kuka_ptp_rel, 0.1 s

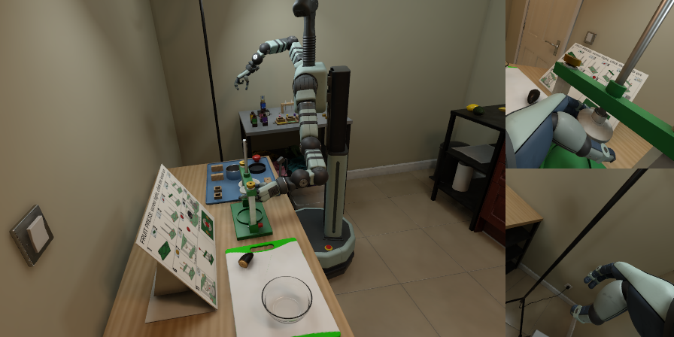R joints 158 57 41 126 52 -2 -32, 467 -234 1153, 5 10 -99, 98 16 7, 40, tips 12 13 104, 20 66 105, 6 66 105, -8 34 55. L joints -5 41 -80 50 77 14 -97, 283 718 971, 92 -29 -25, -29 -96 2, 49, tips 11 2 105, 13 -81 106, 4 -38 72, -8 -34 52. Torso joints 796. Base. Camera 78 1620 1529, 17 -88 -45, -99 -16 -7

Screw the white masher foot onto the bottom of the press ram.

R: PTP_REL {A1 -0.10, A2 0.01, A3 -0.04, A4 -0.06, A5 -0.07, A6 0.06, A7 -0.07}
R: GRIP(39.7)
L: PTP_REL {A1 -0.94, A2 0.16, A3 -0.45, A4 -0.29, A5 -0.34, A6 -1.16, A7 0.25}
L: GRIP(49.3)
